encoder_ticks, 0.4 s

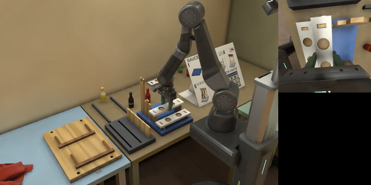R joints -34 34 119 -1 27 -56, 364 123 921, 0 0 -100, 100 0 0, 52. Torso joints 521. Base. Camera -660 986 1844, 71 -47 -53, -56 -83 -3
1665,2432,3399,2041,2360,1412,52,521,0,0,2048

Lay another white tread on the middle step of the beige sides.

1666,2433,3396,2043,2364,1409,69,521,0,0,2048
